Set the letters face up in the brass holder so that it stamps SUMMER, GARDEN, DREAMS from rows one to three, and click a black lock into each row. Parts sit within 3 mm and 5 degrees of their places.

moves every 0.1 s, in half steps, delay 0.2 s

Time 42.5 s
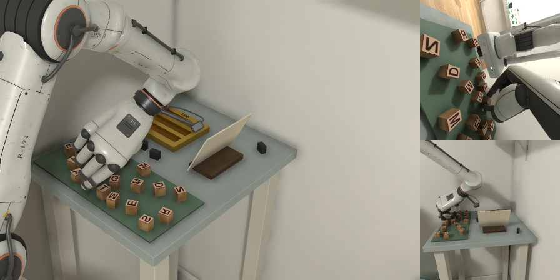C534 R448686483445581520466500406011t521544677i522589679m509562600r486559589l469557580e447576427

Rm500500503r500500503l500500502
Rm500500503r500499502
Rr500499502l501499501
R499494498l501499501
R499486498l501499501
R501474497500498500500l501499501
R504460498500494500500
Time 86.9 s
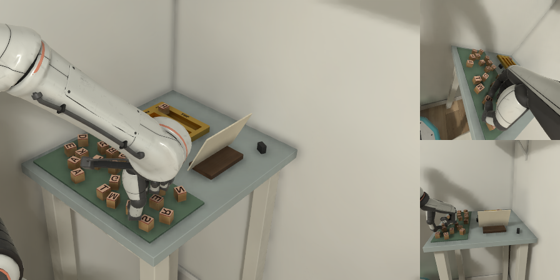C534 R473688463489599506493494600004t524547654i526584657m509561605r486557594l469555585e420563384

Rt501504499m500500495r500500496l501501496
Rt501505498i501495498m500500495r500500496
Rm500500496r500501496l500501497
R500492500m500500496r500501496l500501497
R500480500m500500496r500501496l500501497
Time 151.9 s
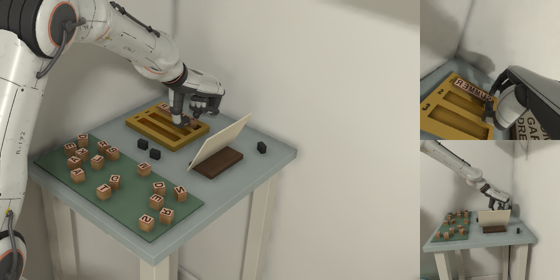C534 R501687546503600509569492572007t524547655i525586657m509564589r486561579l469559572e443576430

hold
Rt500503499i500496499
Rt500501500i500499500
Rt500499500i500501500
Rt500498500i500502500
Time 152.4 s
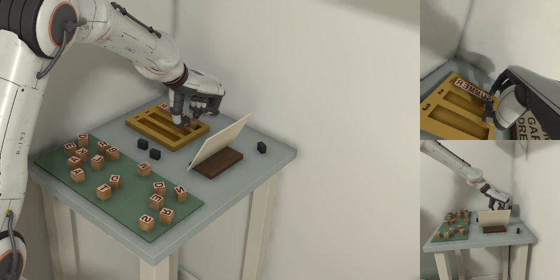C534 R501687546503600509569492572007t524547655i525586657m509564589r486561579l469559572e443576430

hold
Ri500501500m500499505r500498503l500499502
Rm500498510r500497509l501497508
Rm500497511r500499507l500499506
Rm500500509r500499504l501499503
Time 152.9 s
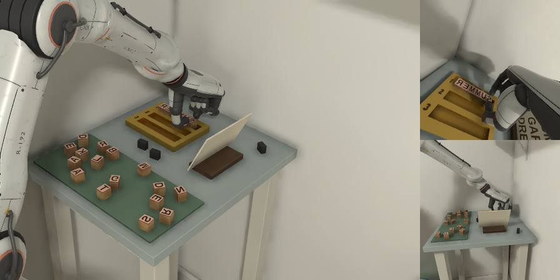C534 R500687546503600509569492572009t524545655i525588657m509563592r486559581l469558573e443576430

Rm500501506r500500503l501498504
Rm500500503l501498504
R502496499m500500503r500501504l501498504
R502488499r500500503l501500503
R501478497r500500503
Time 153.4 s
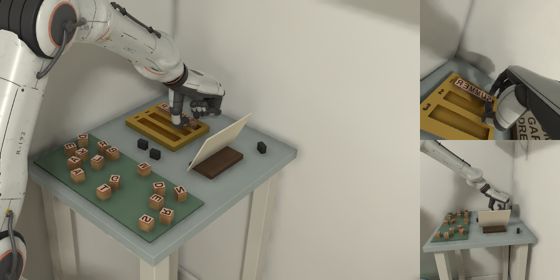C534 R501687546503600509569492572009t524545655i525588657m509561604r486558590l469555582e443576430

R500464496r500499502
R498456490i500499499r500499502l500501501
R490454467500502500500
R479460439499504498500i500499500
R472466418499506498500
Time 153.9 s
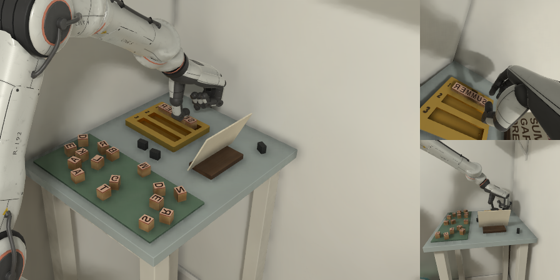C534 R500679544503600509569492572009t524545655i525588657m509562605r486557594l470555585e442575427

R469472407498506501500
R469478402496506502500
R468482400496506502500
R468486400498508501500
R471488397496508502500
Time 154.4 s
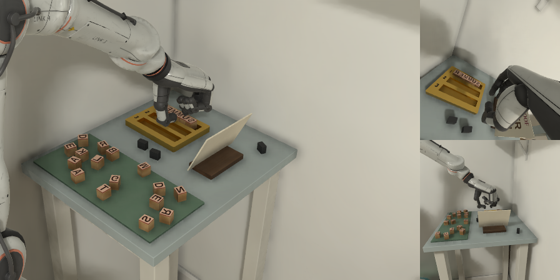C534 R493671521504600509573491568008t524545655i525588657m509562605r486557594l470556585e433566407

R474492398496508500500
R477494396496510500500
R484496396496512502500
R493500398495514502500
R509510404494516501500
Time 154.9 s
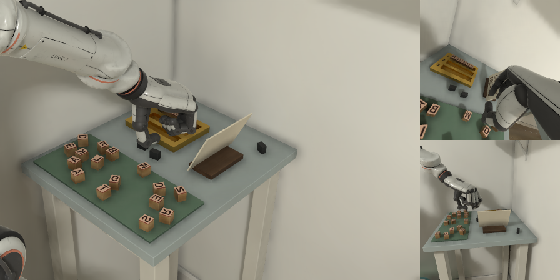C534 R485669494505600508578491561008t524545655i525588657m509562605r486557594l470556585e422563382

R530522416494520501500
R546536451496520500500
R552546488496516500500
R537546505496510500500
R522536505
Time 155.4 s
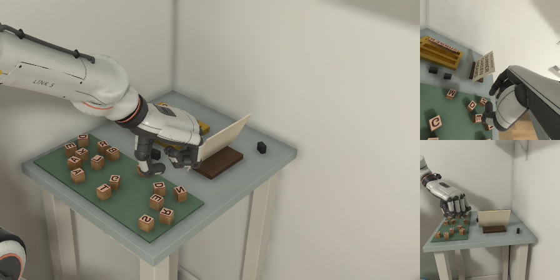C534 R492674474506600505587492548008t524545655i525588657m509562605r486557594l470556585e415565371

R510522502499502498500
R503512501
R500506500
hold
hold
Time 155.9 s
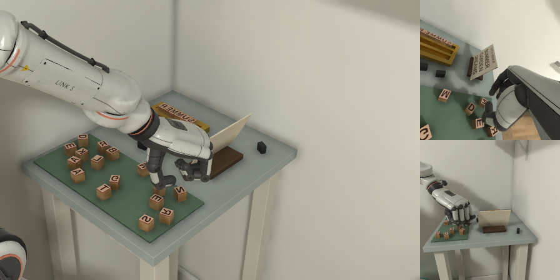C534 R496682475506600504589493545008t524545655i525588657m509562605r486557594l470556585e420563380

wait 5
R500500500
hold
R500500500
R500500500
hold
hold
R502504499
R502508499
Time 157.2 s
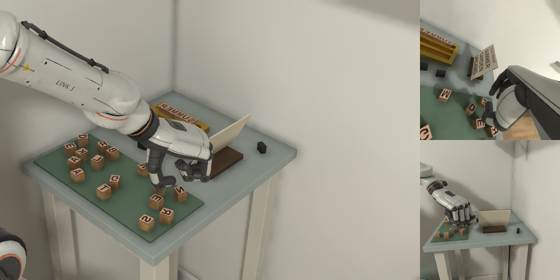C534 R496682475506600504589493545008t524545655i525588657m509562605r486557594l470556585e420563381

R499514498
R499518498
R499518498
R500516500
R500512500
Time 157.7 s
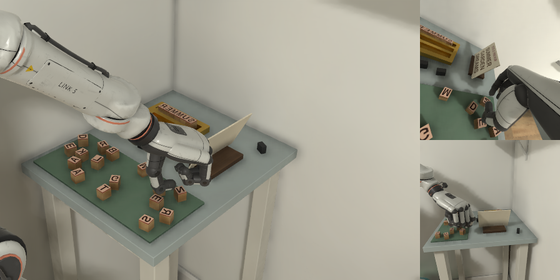C534 R496685475506600504589493545008t524545655i525588657m509562605r486557594l470556585e421563382

R502508499
hold
hold
Rt500503500i500497500
Rt500505500i500495500
